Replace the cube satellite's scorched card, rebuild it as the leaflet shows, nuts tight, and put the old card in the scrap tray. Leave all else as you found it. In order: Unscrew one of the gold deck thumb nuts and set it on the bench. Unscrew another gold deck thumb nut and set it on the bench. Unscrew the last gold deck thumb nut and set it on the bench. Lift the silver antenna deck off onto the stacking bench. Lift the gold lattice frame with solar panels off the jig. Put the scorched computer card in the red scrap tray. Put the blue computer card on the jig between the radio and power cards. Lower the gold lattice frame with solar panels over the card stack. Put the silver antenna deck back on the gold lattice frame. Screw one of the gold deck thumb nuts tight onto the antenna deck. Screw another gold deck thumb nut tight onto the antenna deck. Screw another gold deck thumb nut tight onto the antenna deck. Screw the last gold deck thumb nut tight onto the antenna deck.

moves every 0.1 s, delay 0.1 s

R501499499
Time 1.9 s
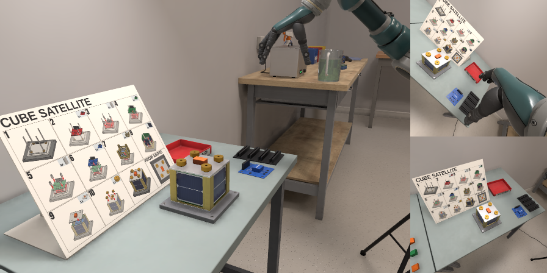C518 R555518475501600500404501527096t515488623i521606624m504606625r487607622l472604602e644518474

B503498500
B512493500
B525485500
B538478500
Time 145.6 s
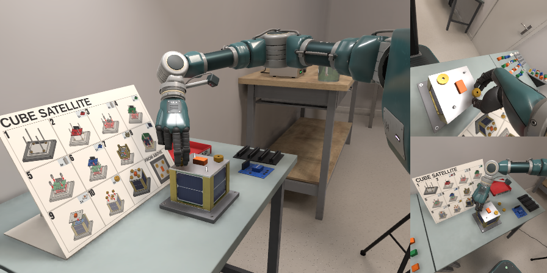C518 R487571434500600501500501400024t513530624i524568625m506569626r490543556l478542551e554511492

R501499498499553501500i499498499m500499500e530475516
R500498498499546501500e521469508
R501498498499538501500i499497499
R501499498499533500500
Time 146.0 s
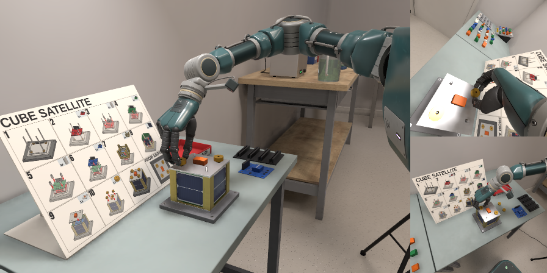C518 R487571434500600500437500423023t513530624i523568625m506568626r490543556l478542551e565502498

R502500497499532500500i500498500e503486498
R502500497500532500500
R502500498500533500500
R501499498500535500500
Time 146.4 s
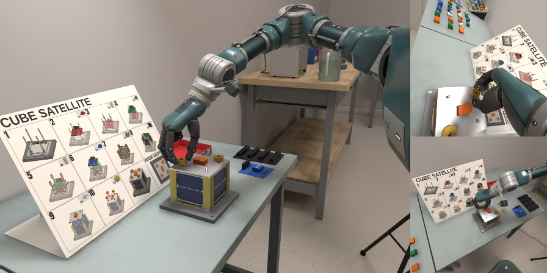C518 R487571433500600500409500457022t513530624i524566625m506568626r490543556l478542551e567495497

R500500498500540500500
R500500498500546500500
R500500497500551500500e468498478
R500499497500554500500i500501500
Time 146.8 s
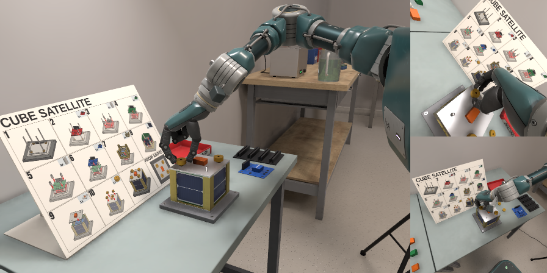C518 R487571433500600500401500514022t513530624i523566625m506568626r490543556l478542551e561495494

R500499497500556499500i500500501e459496464
R500500497500556499500t501500500i500499500
R500500497501551499500i500498500
R501501497501544499500t502499500i500499500m500498499r500498505l501498505e473506470
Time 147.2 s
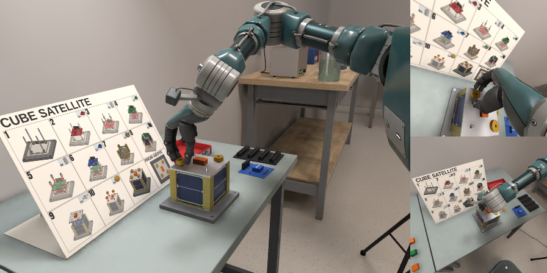C518 R487571433499600499438500579023t513529624i523566625m506568626r490543556l478542551e546494482

R501501498500532499500i500497500m500494499r500497510l501497508
R501502498500520499500i500496500
R502501499500510499500i500496500m500501500l500500504
R502501498t500502500i500501500m500499500
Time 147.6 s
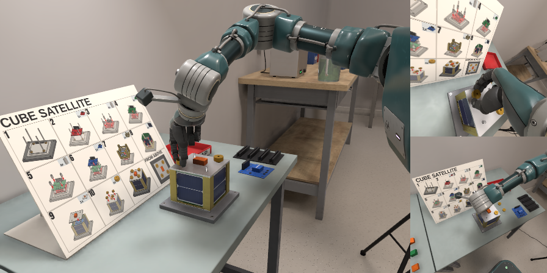C518 R487571432500600500474500596021t515528624i524563625m506564625r490540566l479539559e538496473

Rt501507499i499499499m500497499r500501498l500501499
Rt501512497i499496498m500494498r500500497l501500497
Rt501512496i499494498m500493497r500500497l501500497
R501500499500496500500t501511497i499493498m500492497r500500497l501501497
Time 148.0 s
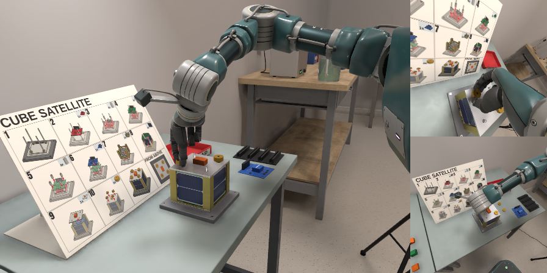C518 R487571432500600500475500597017t515532624i524563625m506564625r490540564l479539558e537497473

R501499499500484500500r500500497l501500498
R501498500500469500500r500500497l500500498e516493518
R501497500500456501500t500511497r500501497l500500498
R501497500500447501500e534493535
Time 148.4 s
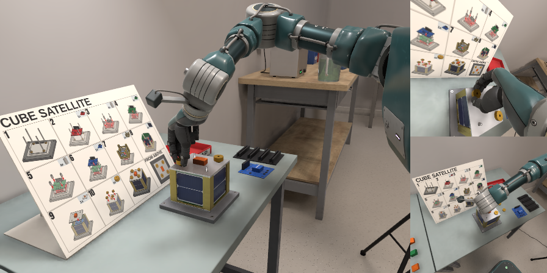C518 R487571432501600500448500586017t516531624i524563625m506563625r490540560l479540555e540495476

R501497500500444501500i499494499r500501497l500501498
R501496500500443501500
R501497500500444501500e541505533
R501497501500447501500t499511497r500501499l500501499e535498523
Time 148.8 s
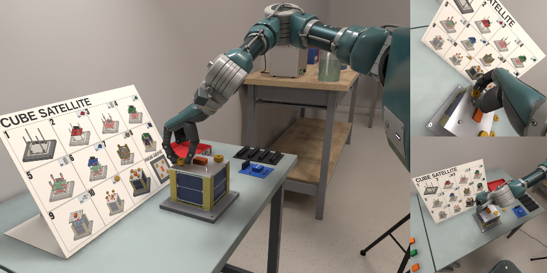C518 R487571433501600500403501525017t517531624i524563625m507564625r490541557l478541552e555495490

R500497501500455501500e525493514
R500497501500462501500
R500497501500466501500t498510497r500501499l500500499
R500497501499468501500
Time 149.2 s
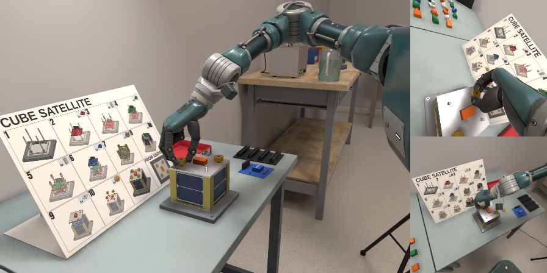C518 R487571433501600501407501465017t517532624i524564626m507564625r490542556l478542551e565493496

R499497501500469501500e503518506
R499497501500469500500
R499497501500468500500
R499497501500464500500
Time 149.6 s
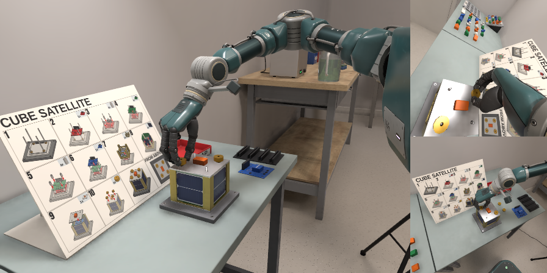C518 R487571433500600501431501428017t517532624i524564626m507564625r490543556l478542551e566499498

R500498501500460500500
R500498501500456500500e477522489
R500498500500450499500t497509497i499491497
R500498500500445499500e462511473
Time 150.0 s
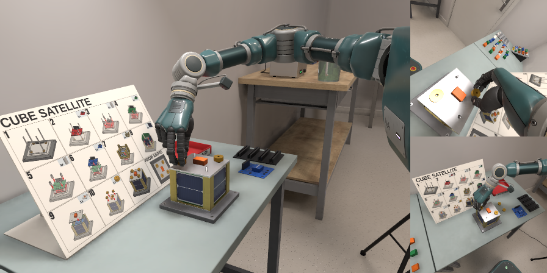C518 R487571433499600501481501402017t516533624i524565626m507565626r490543556l478542551e561508497

R500498500500443499500
R500497499500443500500
R500498499501443499500e461501459
R500497499501446499500
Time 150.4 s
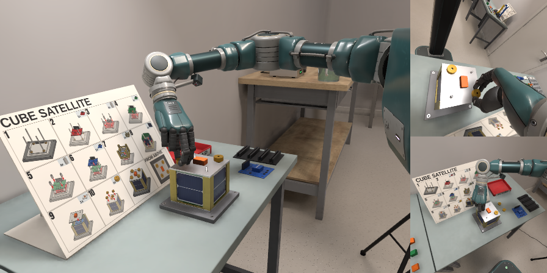C518 R487571433499600499556500417016t514533624i524563625m507565626r490543556l478542551e546512485

R501497499501453499500
R501497499501466499500t502510497i498494498
R501499499501482499500
Rt503509498i499496499m499493498
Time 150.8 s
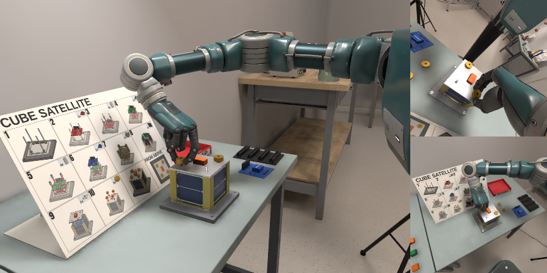C518 R487570433500600499592500461016t513532624i524562625m507564625r490543556l478542551e536512473

R501499499
hold
Rt502507498i499497499m500495498
R501498499
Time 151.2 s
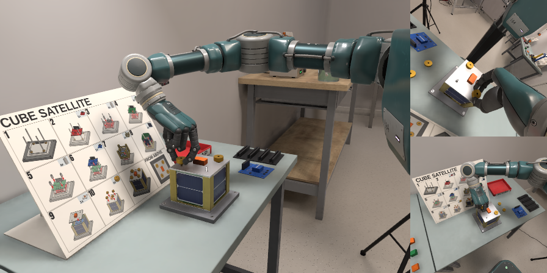C518 R487570433500600500593500463017t514531624i524562625m506564625r490543556l478542551e535512472

R501496499i499496499e500495499
R501494499
R501494499
R501497498
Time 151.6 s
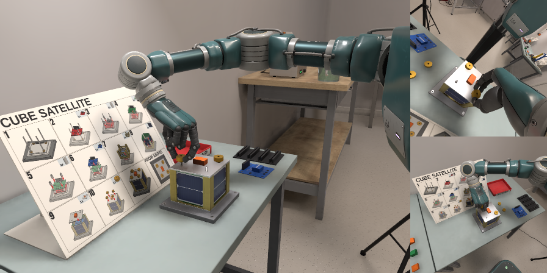C518 R487569433500600500593500463017t515531624i523563625m506564625r490543556l478542551e535510472

hold
hold
R501499499
Rt500509498
R502495500500501501500
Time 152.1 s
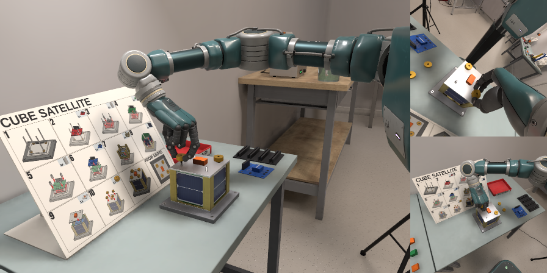C518 R487568433500600500593500463017t515531624i523563625m506564625r490543556l478542551e535510472

R505486501500503501500
R514480506500506500500t501510497i499495498
R529484514500510500500
R542494522500514500500e539496544
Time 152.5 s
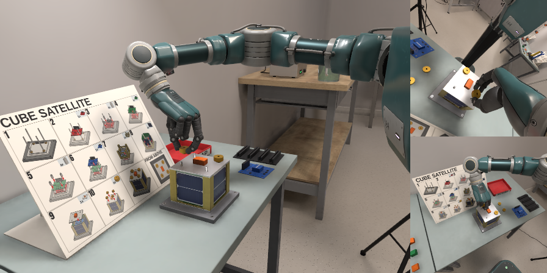C518 R490563435500600500591500458017t515531624i523562625m506564625r490543556l478542551e537508475

R548503526500518500500t501510497m500494498e547501547
R549510526500520499500t501512497i499494499e552503544
R548515525499520499500
R546520523499520499500
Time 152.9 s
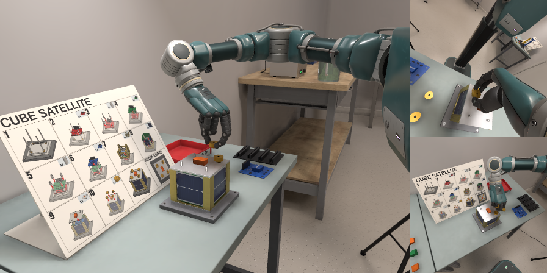C518 R509565446499600501578501437017t515531624i523563625m506564625r490543556l478542551e556508493

R543526522500520499500i499494498
R538534520500520499500
R531542516500519500500e544514516
R522547511500517500500e533513510
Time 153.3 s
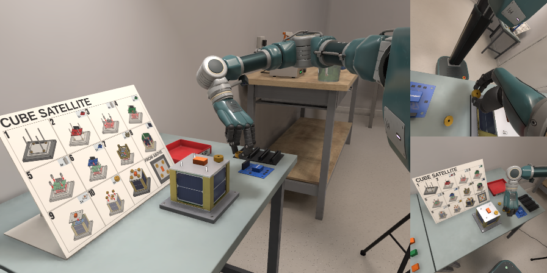C518 R526577454500600500557500418016t515531624i523562625m506564625r490543556l478542551e578513505

R513547506500514500500e517514504
R507542503500510500500e509513502
R503532501
R501520499
